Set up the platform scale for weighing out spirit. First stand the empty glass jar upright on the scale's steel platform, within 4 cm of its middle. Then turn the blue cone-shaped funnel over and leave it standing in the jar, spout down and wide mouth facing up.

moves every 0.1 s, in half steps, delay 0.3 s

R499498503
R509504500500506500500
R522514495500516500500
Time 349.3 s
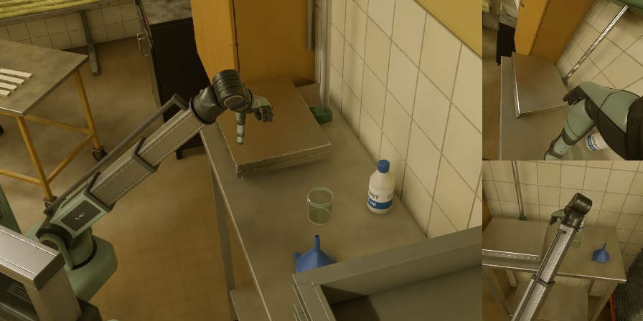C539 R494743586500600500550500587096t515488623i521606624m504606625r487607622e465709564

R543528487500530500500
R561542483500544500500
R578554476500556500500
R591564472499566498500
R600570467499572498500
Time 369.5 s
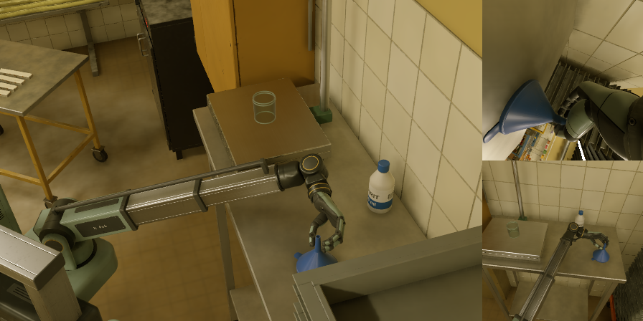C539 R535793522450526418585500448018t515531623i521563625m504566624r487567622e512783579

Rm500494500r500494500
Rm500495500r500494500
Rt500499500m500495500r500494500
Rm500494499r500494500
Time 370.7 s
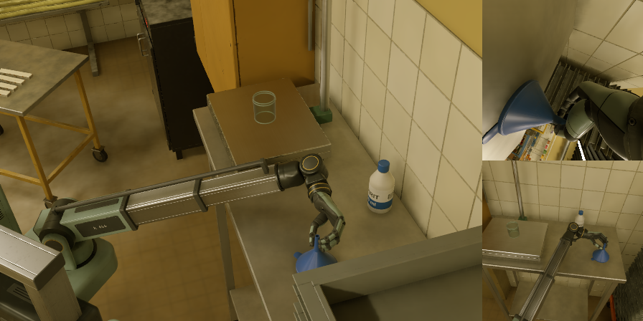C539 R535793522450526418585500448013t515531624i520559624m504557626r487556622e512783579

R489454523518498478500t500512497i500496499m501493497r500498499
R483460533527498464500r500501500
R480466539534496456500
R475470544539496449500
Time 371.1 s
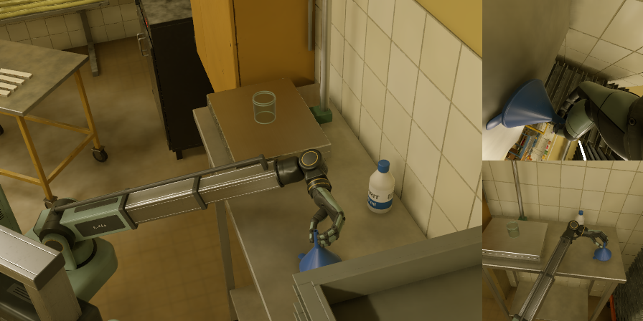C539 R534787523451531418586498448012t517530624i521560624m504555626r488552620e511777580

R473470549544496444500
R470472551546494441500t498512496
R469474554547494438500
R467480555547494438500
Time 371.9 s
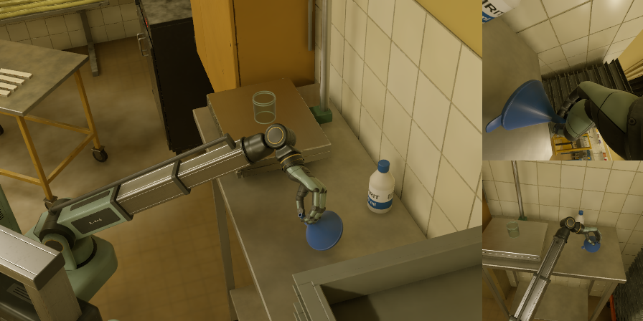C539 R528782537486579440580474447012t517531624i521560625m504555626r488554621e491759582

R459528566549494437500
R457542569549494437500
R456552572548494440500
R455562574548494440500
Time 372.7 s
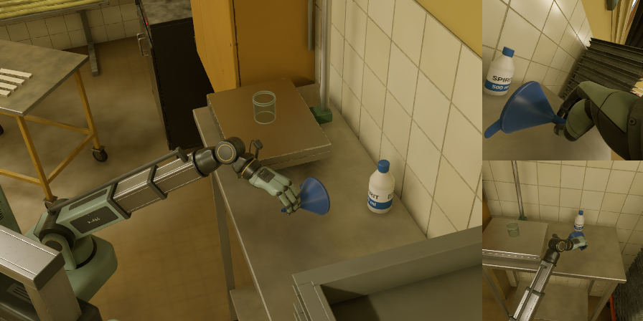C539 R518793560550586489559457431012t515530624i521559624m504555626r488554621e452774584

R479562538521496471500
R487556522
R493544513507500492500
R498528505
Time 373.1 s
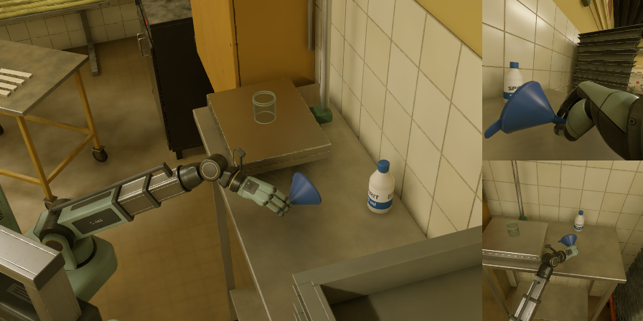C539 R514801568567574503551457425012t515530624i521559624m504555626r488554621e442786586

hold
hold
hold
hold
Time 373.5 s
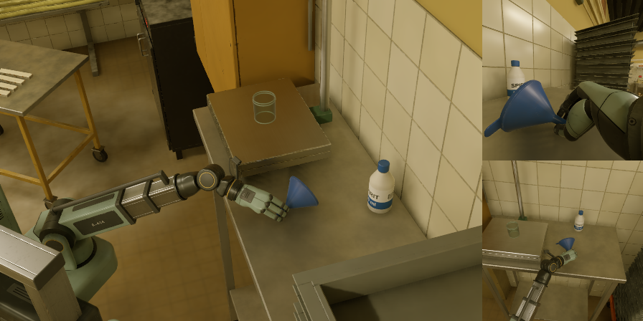C539 R513808570571570506549458424012t515530624i521559624m504555626r488554621e438795587

hold
hold
R501500502
R501502502
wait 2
R501500502
hold
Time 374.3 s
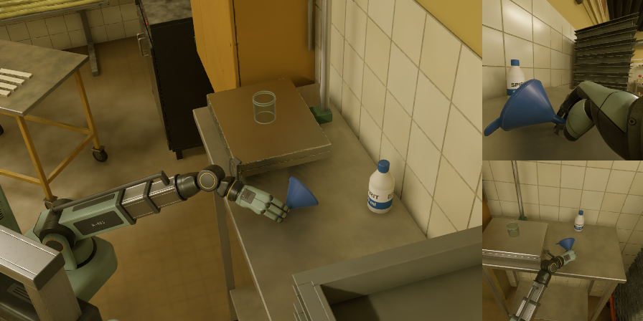C539 R513808570571570506549458423012t515530624i521559624m504555626r488554621e438795587

hold
R501498502t499506498i500498499m500497498
R499496503t500501500i500499500m500499500
Rt500499500i500501500m500501500r500501500
hold
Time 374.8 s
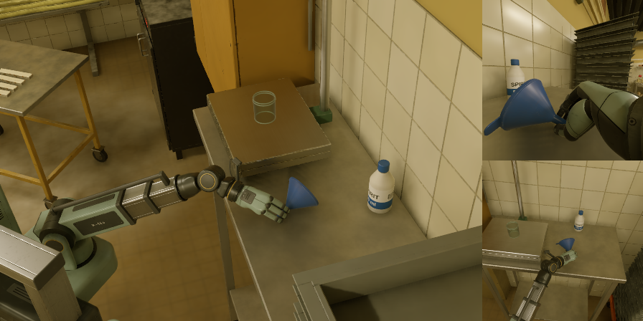C539 R513809570571570506549458423012t515530624i521559624m504555626r488554621e438796587

Rt500500499i500502500m500501500r500502500
Rt500499500i500502500m500501500r500502500
Rt500495500i500505501m500505500r500505500
R498498501t500492500i500509500m500511499r500512501
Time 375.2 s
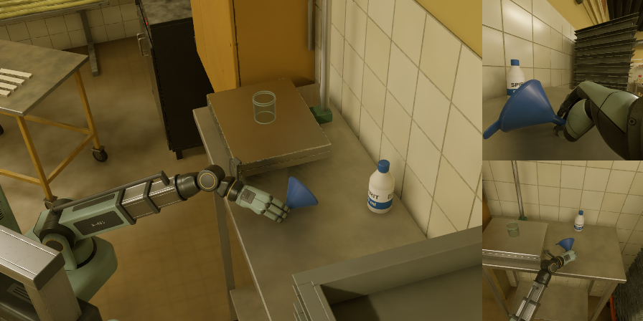C539 R513808570571570506549458423016t515528624i521560624m504557626r488555621e438795587

R489488501t500492500i500510500m500513499r500511500
R476476501496498502500t500496500i500507500m500510499r500511500
R466462508488492508500t500500501m500505500r500507500
R463454519480486517500
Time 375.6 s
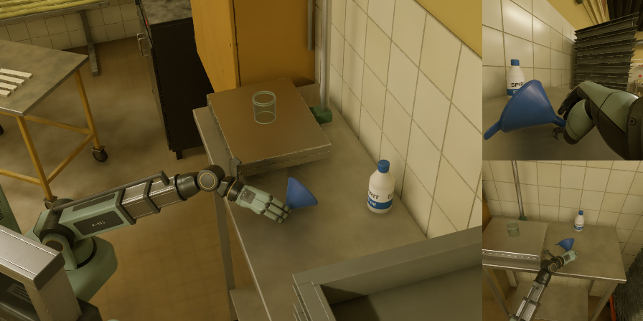C539 R513808570571570506549458423029t515522624i521567625m504565625r488564621e438795587

R468452530467478528500
R474454542457472535500
R478458549451468541500
R480458553448466544500
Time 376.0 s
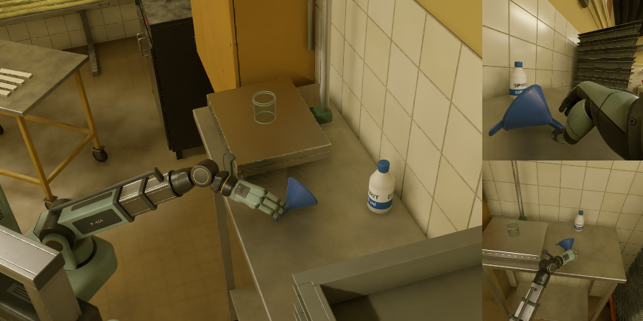C539 R508803571567574505554456428037t515520625i521572625m504572625r488573621e435791587

R480458553447464545500
R481460555447464545500
R483462556447464545500
R485464555447464545500
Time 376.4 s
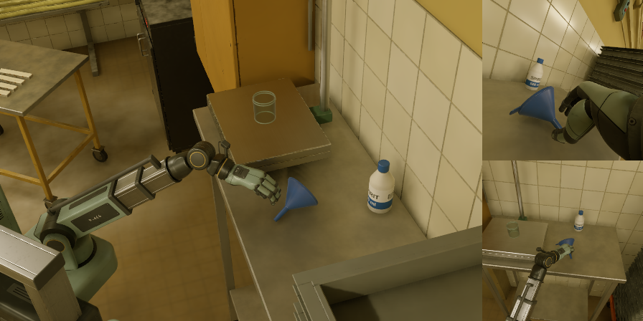C539 R503796579547588492576455454037t515521625i521572625m504572625r488573621e435778593

R490466555447464545500
R494468555447464545500
R501472555447464545500
R510476555447464545500
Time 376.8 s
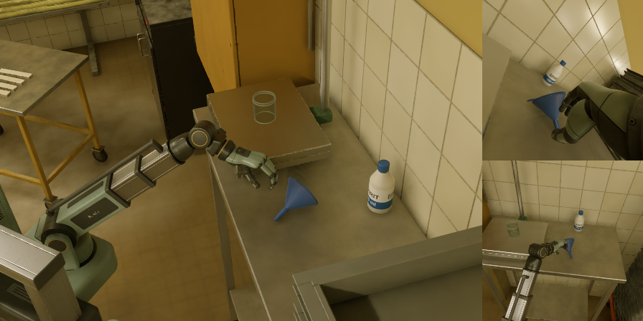C539 R500792585531592476591464478037t515521625i521572625m504572625r488573621e437769598

R521482554447464545500
R532490551448466544500
R547498548452468542500
R555504542458472537500
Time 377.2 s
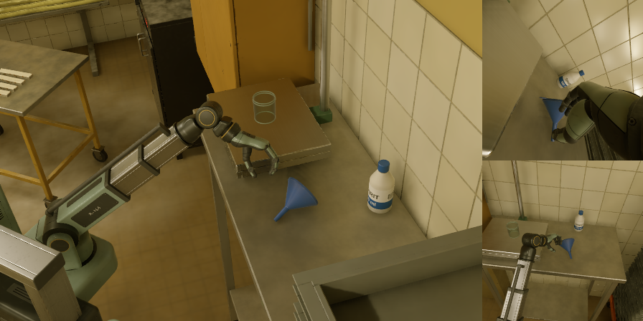C539 R500787592516587454599484504037t515521625i521572625m504572625r488573621e443761607

R557510534466478531500
R551510526473482522500
R537508515
R521504510
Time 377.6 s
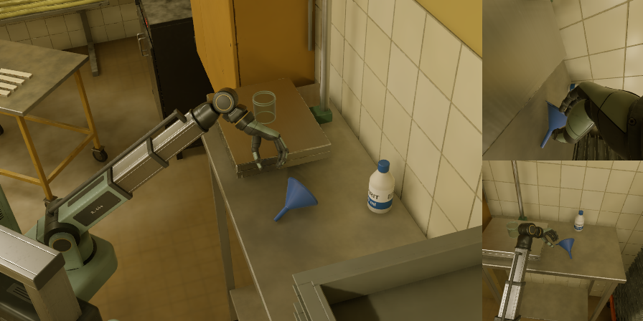C539 R507787599506575434597512523037t515521625i521572625m504572625r488573621e458757620

R507500505496498502500
hold
hold
hold
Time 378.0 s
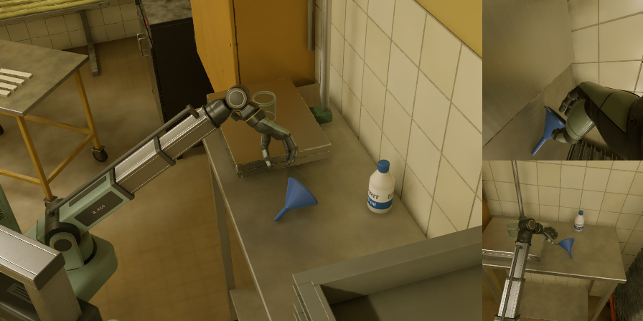C539 R512788601505570429595519526037t515521625i521572625m504572625r488573621e463757622

R510502497500504500500t500507499i500498500m500497500r500497500
R523504493500508500500i500497500m500495500r500496500
R539508489500514500500i500497500r500496500
R551512485500518500500i500497500m500496500r500496500
R560516481500524500500i500497500m500498500
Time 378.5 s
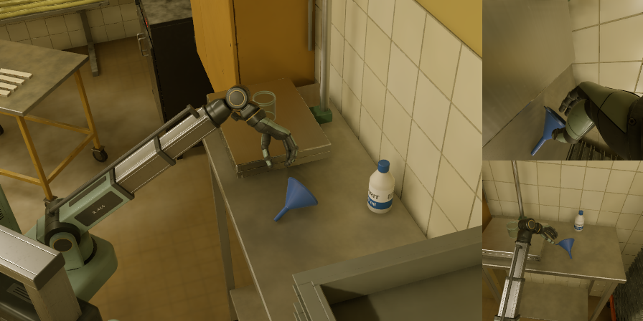C539 R512788601505570428595520525032t515524624i521571625m504570625r488571621e465757623

R559518475502530499500t500499500i500501500m500501500
R529520469502526499500t500504499i500499500m500499500
R495522469500520500500t499500500i500500501m500499500
R475526468t500499500i500501500m499500500
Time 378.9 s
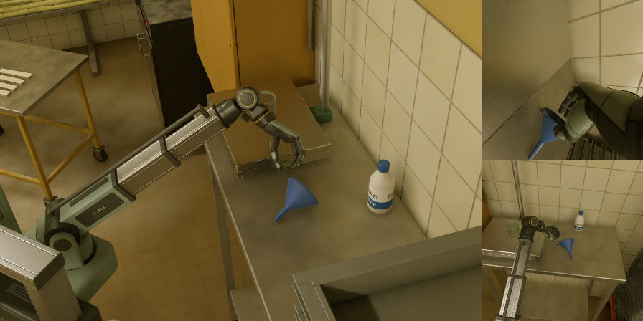C539 R520790598498570428597520516024t515527624i521567625m504566625r488567621e475759623

R473528469t500504499i500498499m500498499
R483528471500502500500t500499501i500498500m500500501
R493524477t500501500i500498500m500499500
R497514486t500506499i500496500m500498500
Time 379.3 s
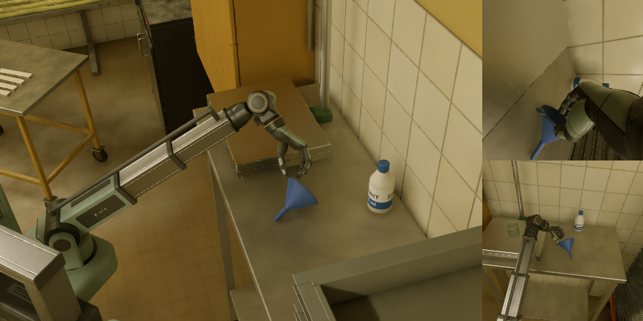C539 R521793593490570429598520506024t515528624i521568625m504566625r488566621e477761621

R499506494t500499500i500499500m500501500
hold
hold
hold
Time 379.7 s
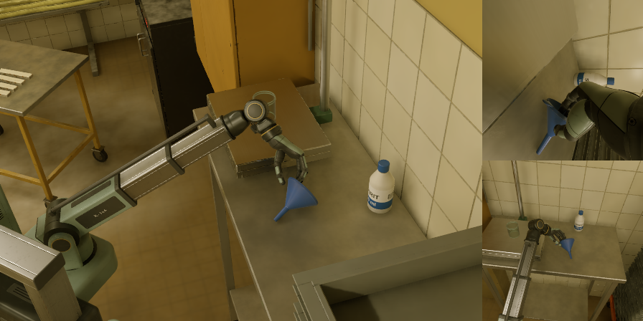C539 R519797589489570429598520505019t515531624i521565625m504564625r488566621e475765617

Ri500501500
Rt500500501i500499500m500498500r500499500
Rt500504500i500496500m500495500r500496500
Rm500495500
Rt500505500i500496500m500495500r500496500
Rt500504500i500496500m500495500r500496500
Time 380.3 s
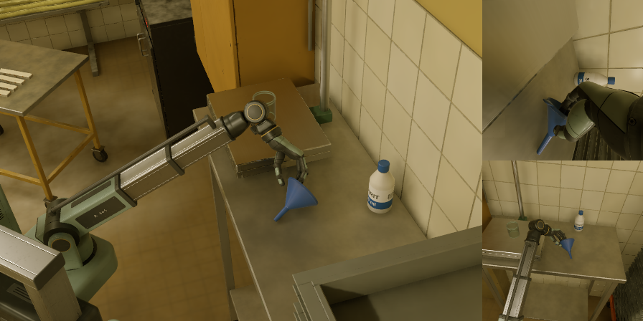C539 R519797589490570429598520505023t515528624i521565625m504566625r488566621e475765617

Rt500504500i500496500m500494500r500496500
Rt500504500i500496500m500494500r500496500
Rt500504500i500496500m500494500r500496500
Rt500504500i500495500m500495500r500496500
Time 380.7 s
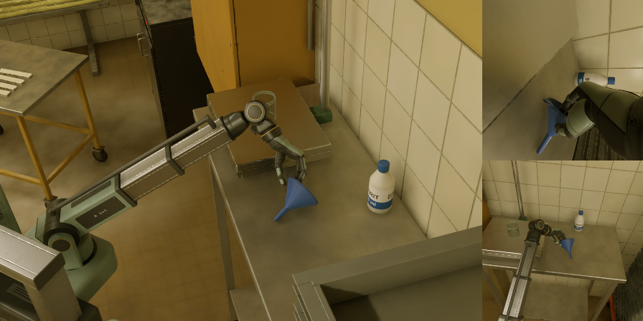C539 R519797589490570429598520505011t515533624i521560625m504559626r488561621e475765617

Rt500504500i500495500r500496500
Rt500501500i500499500r500495500
Rt500507497i500498498m500498498r500493500
Rt501513495i499495497m501497498r500499499
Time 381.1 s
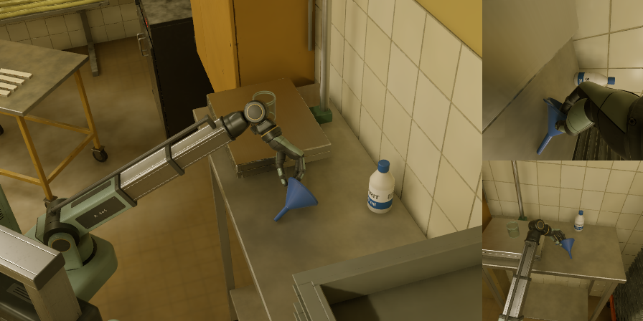C539 R519797589490570429598520505001t515537625i521555625m504552626r488556621e475765617

Rt501515494i499492497m501496498r500499499
R499496503r500499499
R498478505502500499500r500499500
R496456511504498498500
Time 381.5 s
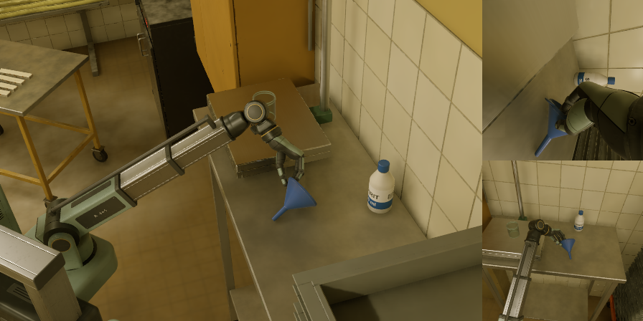C539 R519797589490570429598520505000t516539624i521555625m504550625r487551622e475765617

R494432532511496490500r501498499
R488412556520492483500
R481396586531486473500
R474386607541482466500
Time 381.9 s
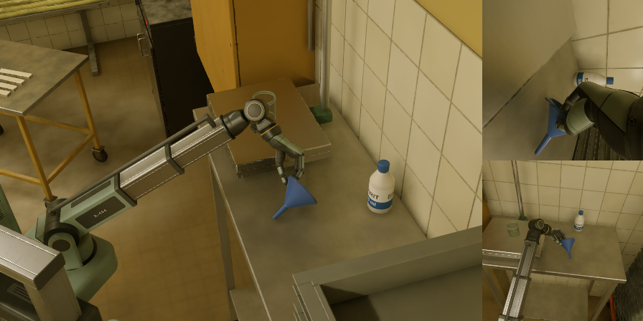C539 R518794590490571430598519506000t516539624i521554625m504550625r487552622e474760617

R471380620545480461500
R469378625549480459500
R470378627550480457500
R468378628550480457500
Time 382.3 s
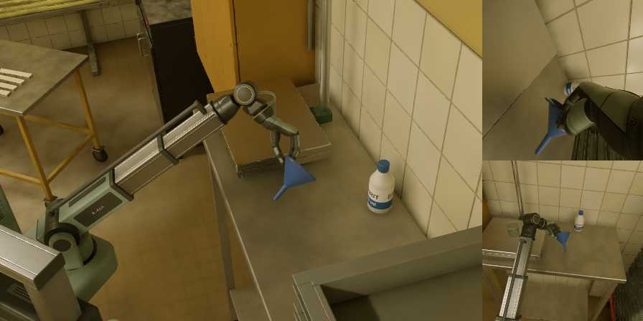C539 R517781600503580440599507513000t516539624i521554625m505550625r488552621e468750620

R467380629550478457500
R463384631551478459500
R460392633551478459500
R454400635551478459500
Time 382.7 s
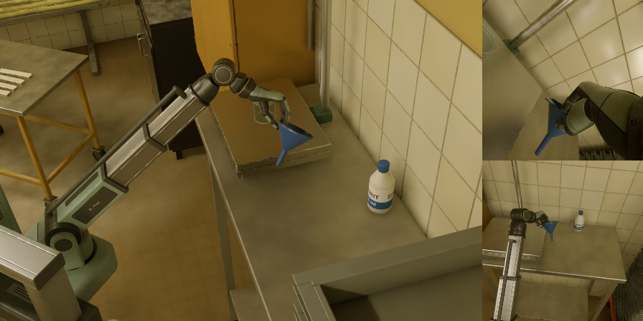C539 R513763620527589463596480522000t516539624i521554625m505550625r488552621e455737625

R443416639549480459500
R431434638545480461500
R421470623537484470500
R418500600525488478500
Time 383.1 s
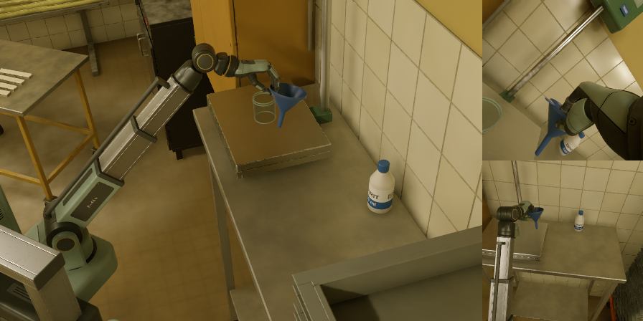C539 R509746642549586491586454523000t516539624i521554625m505550625r488552621e443731630

R426524571516494487500
R440532546
R462526526
Rt500512496r500499500
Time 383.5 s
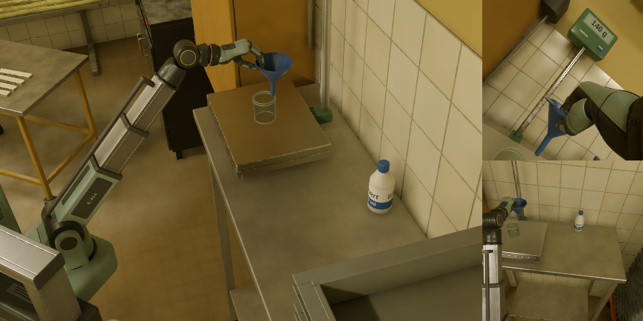C539 R498738662564576513574435519000t516539624i521554625m505550625r488552621e430735639

R494506505
hold
hold
hold
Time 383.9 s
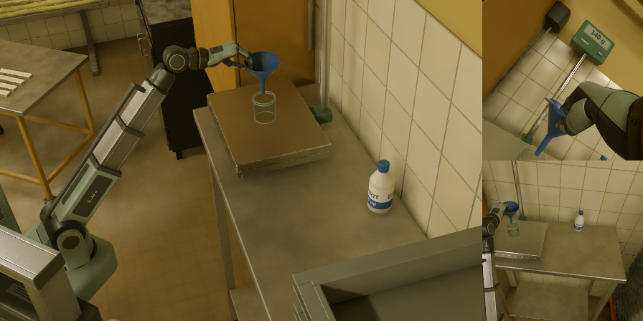C539 R490742668566574516572432517000t516539624i521554625m505550625r488552622e422741643

R500514504495498498500
R500528509490500494500
R499550512488500490500m500498499r500498499
R499566512487500488500
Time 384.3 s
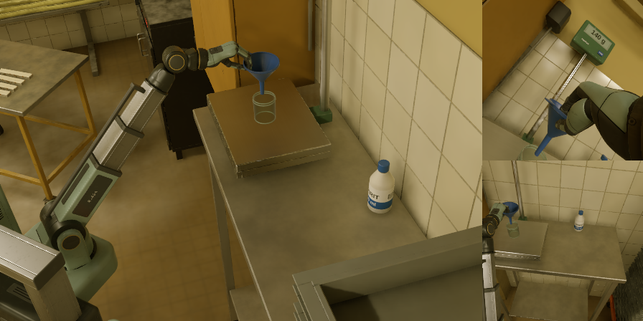C539 R490742668566574516572432517000t516539624i521554625m505550625r488552622e422741643

R499580507
R500588504
R501584502
R501574502
